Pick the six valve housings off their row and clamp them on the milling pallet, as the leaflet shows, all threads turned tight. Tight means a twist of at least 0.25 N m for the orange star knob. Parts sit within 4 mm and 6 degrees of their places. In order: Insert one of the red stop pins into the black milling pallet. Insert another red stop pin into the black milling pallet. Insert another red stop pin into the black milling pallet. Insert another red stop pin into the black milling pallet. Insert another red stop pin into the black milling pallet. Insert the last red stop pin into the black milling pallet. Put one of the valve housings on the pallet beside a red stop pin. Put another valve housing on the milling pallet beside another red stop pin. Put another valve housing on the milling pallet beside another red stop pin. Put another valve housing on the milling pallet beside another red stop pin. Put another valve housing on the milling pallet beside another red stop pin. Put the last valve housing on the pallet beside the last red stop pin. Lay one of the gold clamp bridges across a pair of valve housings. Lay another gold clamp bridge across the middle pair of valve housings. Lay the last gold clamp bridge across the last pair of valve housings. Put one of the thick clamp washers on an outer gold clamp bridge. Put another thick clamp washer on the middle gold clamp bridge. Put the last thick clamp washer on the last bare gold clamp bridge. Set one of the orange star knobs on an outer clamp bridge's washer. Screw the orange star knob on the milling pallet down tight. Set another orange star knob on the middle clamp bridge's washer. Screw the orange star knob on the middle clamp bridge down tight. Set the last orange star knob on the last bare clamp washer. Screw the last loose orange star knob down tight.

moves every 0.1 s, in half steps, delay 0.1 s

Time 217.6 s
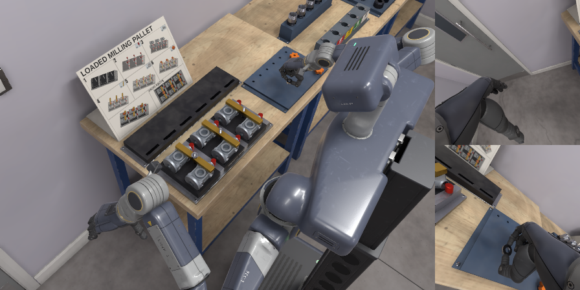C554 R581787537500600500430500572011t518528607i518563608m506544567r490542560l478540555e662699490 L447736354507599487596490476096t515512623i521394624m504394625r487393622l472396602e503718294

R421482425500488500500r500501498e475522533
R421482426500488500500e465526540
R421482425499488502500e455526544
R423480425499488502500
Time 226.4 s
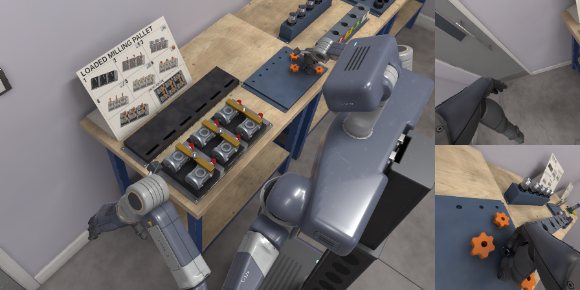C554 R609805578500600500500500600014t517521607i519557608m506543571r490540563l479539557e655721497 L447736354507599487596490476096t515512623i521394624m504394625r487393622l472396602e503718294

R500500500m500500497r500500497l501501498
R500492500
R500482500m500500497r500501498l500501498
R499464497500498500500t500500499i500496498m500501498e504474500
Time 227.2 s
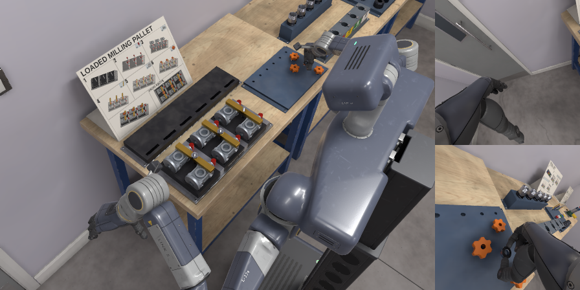C554 R606796575500600500495500600014t517521606i518557608m506544566r490541559l478541553e658714496 L447736354507599487596490476096t515512623i521394624m504394625r487393622l472396602e504718294

R430464424500468500500e508472491
R429466423500468500500e502474496
R429466422499468502500i500496499e502478496
R429466422497468501500t499502499r500500499e497476501
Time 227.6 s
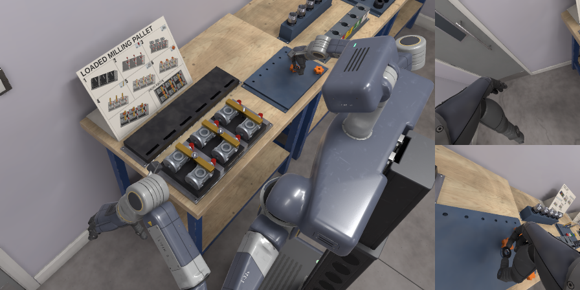C554 R590788559500600501472499596014t517521606i519557608m506544567r490542560l478541554e660708493 L447736354507599487596490476096t515512623i521394624m504394625r487393622l472396602e503718294

R429470422498468499500t500502499i501496498m500500499e490478509
R426478420500466500500t500503499i501495497m500500498r500500498l500500499e486486513
R426484420499466502500t500502500i501496498e482494516
R426486420499466502500t499500500i500497499m500501500e473494523
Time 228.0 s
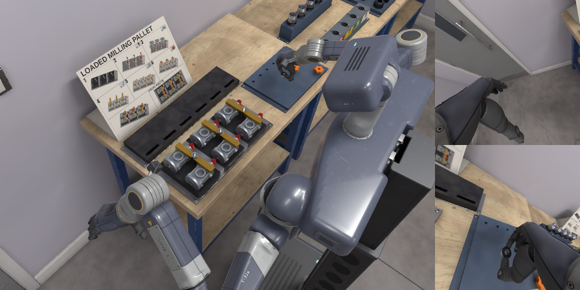C554 R574782542500600501449500586014t517521606i519557608m506544566r490542559l478541554e658704495 L447736354507599487596490476096t515512623i521394624m504394625r487393622l472396602e503718294

R428486421500468500500m500500501r500500501l501500501e466494529
R428486419500468500500i501497498m500500502e458498532
R426486418498466499500i501497498r500500502e454500535
R426486420497466501500e447500536
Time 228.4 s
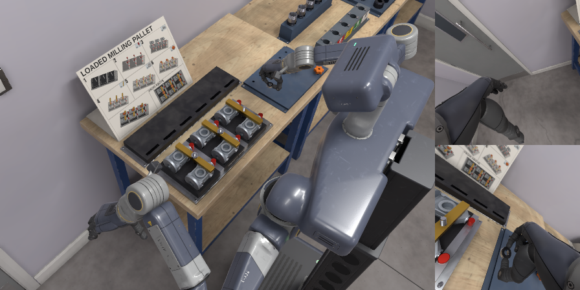C554 R558779524500600501430500571015t516521607i519557608m506544566r490542559l479541554e651703501 L447736354507599487596490476096t515512623i521394624m504394625r487393622l472396602e503718294

R428490421499468502500e440500537
R430492424499470502500
R438496432500472500500
R458510451500480500500
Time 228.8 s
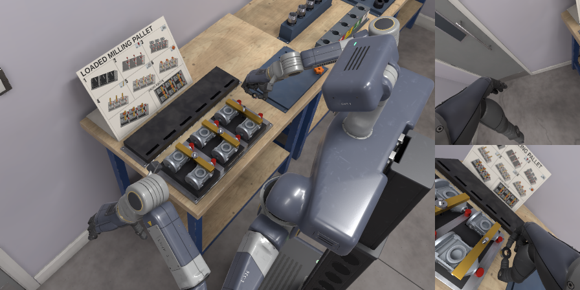C554 R541777507500600500414500552015t516521607i519556608m506544567r490542560l479541554e639703509 L447736354507599487596490476096t515512623i521394624m504394625r487393622l472396602e504718294

R479522473499488502500t501502499m500500501l500499501
R494516489
R501504498
R503500499
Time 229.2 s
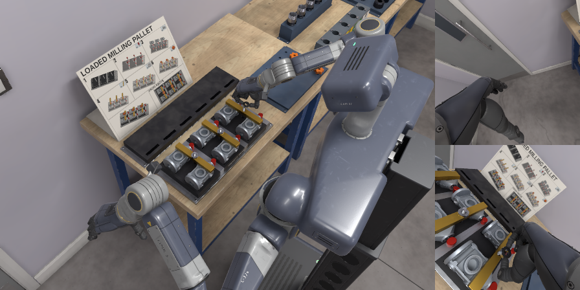C554 R535780500500600500409500542014t517521607i519557608m506544568r490542560l479540555e632707512 L447736354507599487596490476096t515512623i521394624m504394625r487393622l472396602e504718293

hold
R500500500
R497508503
R493516506
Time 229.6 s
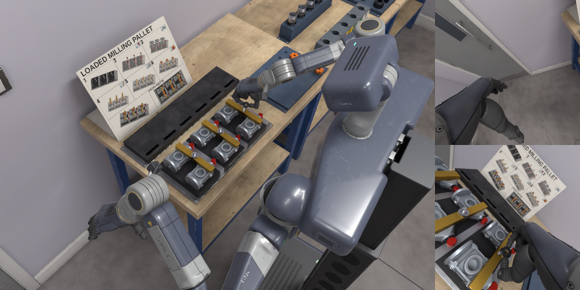C554 R535780500500600500409500542014t517521607i519557608m506544568r490542560l479540555e632707512 L447736354507599487596490476096t515512623i521394624m504394625r487393622l472396602e504718293

R496520505
R501522503e495512502
R502526501
R502526501
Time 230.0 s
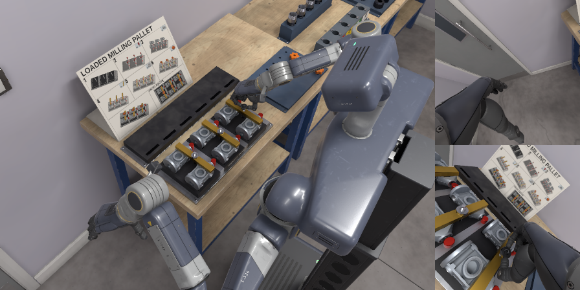C554 R533784501500600500409500542014t517521607i519557608m506544568r490542560l479540555e630711513 L447736354507599487596490476096t515512623i521394624m504394625r487393622l472396602e504718294

R503516499
hold
R503500499
hold
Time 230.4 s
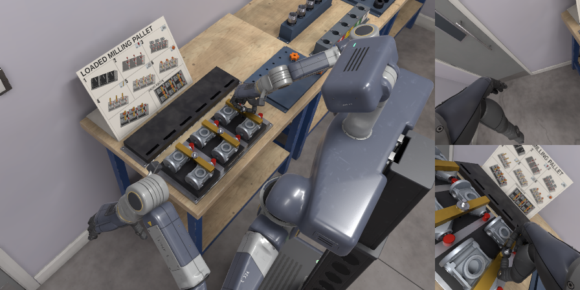C554 R533788501500600500409500542014t517521607i519557608m506544568r490542560l479540555e630714513 L447736354507599487596490476096t515512623i521394624m504394625r487393622l472396602e503718294

Rt500500499i500498499
Rt500501500i500499500
Rt500499500i500501500
Rt500498500i500502500
R502498501t500496500i500504500
R502484501t499496501i500505500
R503468499t498491508i498519500m500500503r500500502l500500502
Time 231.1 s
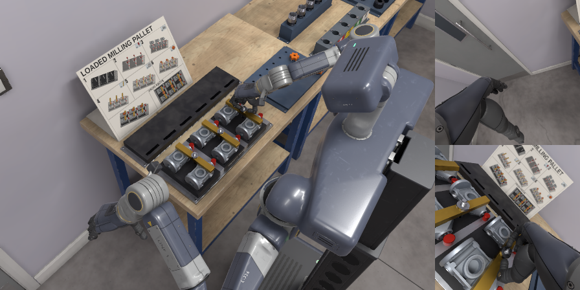C554 R533788502500600500409500542019t517518607i519560608m506544568r490542560l479540555e630713513 L447736354507599487596490476096t515512623i521394624m504394625r487393622l472396602e503718294

R503460499t498494506m500500504l500499502
R501460498t500498501i498511500m500500504l500499503
R501474498t500503495m500500503r499500502l500500502e494474499
Rt500505495
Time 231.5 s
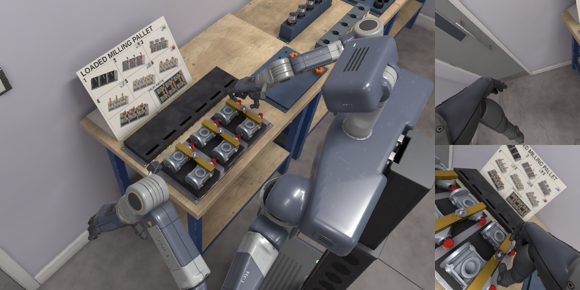C554 R534780501500600500409500542033t515512611i517577608m506544572r490542562l478539558e631708512 L447736354507599487596490476096t515512623i521394624m504394625r487393622l472396602e503718294

Rt500503497r500500502l501500501
R503500499500500500500
Rr500499501
Rt501499503i500503505m500500504r500499501
Rt502492512i501512514m499505523
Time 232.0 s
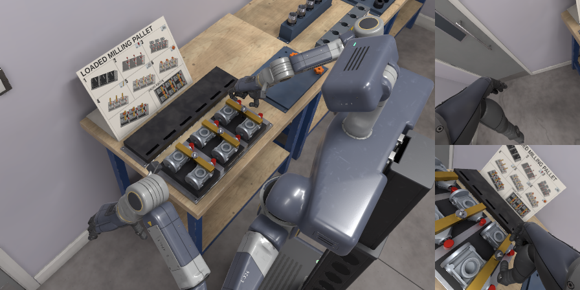C554 R534779501500600500409500542030t515516607i516577608m506544574r490541565l479539559e630706512 L447736354507599487596490476096t515512623i521394624m504394625r487393622l472396602e504718294

Rt501482516i504522516m498528544r500499501
Rt498476511i504523509m498551543
Rt499482504i506511503m501554525
Rt499490500i504505500m503533506
